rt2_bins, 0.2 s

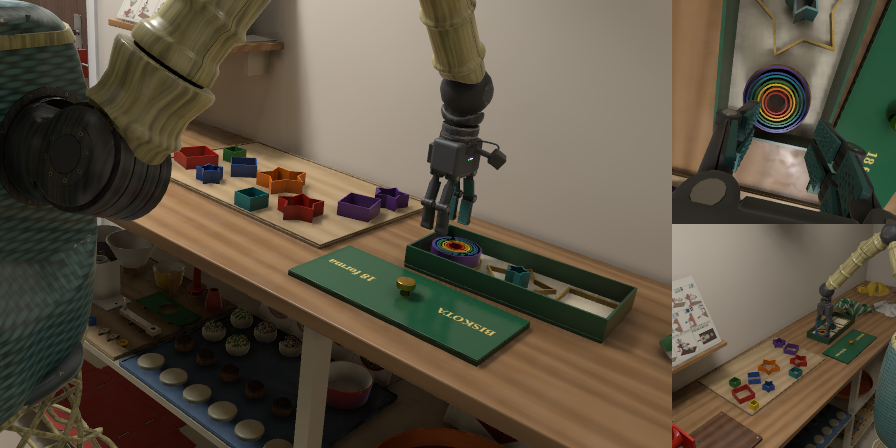R 608 -504 92, 1 0 -100, -97 24 -1, 62. Base. Camera -545 -835 533, 84 40 -37, 46 -88 9

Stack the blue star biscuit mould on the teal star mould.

0 133 167 130 129 129 124 113 128 128 128
